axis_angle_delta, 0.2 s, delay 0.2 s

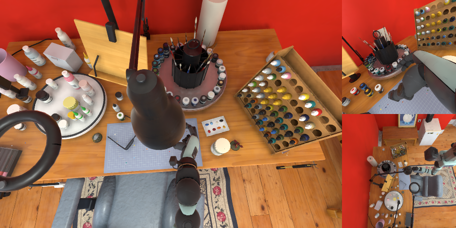R 426 -45 161, 67 47 -57, 57 -82 0, 69, tips 15 4 124, 24 88 125, 5 89 125, -11 40 66, -27 38 59. Base. Camera 256 -5 813, 36 -3 -93, -8 -100 0

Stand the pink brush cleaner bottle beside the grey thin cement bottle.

position: 0.0 0.1 0.0; gripper: 6.9; thumb: 0.0 0.0 0.0; index: 0.0 0.0 0.0; middle: 0.0 0.0 0.0; ring: 0.0 0.0 0.0; little: 0.0 0.0 -0.1
base: 1.1 6.8 0.0
